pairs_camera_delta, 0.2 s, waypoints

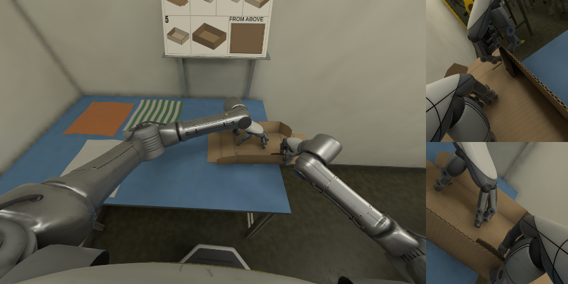R 310 70 694, 0 64 77, 1 -77 64, 4, tips 17 36 122, 19 65 123, 7 47 76, -11 44 68. L 184 16 760, -4 64 77, -100 -2 -3, 104, tips 9 10 133, 25 -113 135, 7 -113 136, -11 -113 132. Base. Head 5 50. Camera 1414, 0 -64 -77

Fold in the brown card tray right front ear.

R: position x=+1 y=+1 z=+1 rotation rx=-0.1 ry=+0.0 rz=+0.0 grip=-2 thumb thumb_x=-1 thumb_y=+1 thumb_z=+0 index index_x=+0 index_y=-1 index_z=+0 middle middle_x=+0 middle_y=+0 middle_z=+1 ring ring_x=+0 ring_y=+0 ring_z=+1 | L: position x=-1 y=+4 z=+5 rotation rx=-0.7 ry=-1.5 rz=+0.8 thumb thumb_x=+0 thumb_y=+0 thumb_z=+0 index index_x=+0 index_y=+0 index_z=+0 middle middle_x=+0 middle_y=-1 middle_z=+1 ring ring_x=+0 ring_y=+0 ring_z=+0 | base forward=+0 left=-1 turn_left=+0.0 | head pan=+0.2 tilt=-0.7
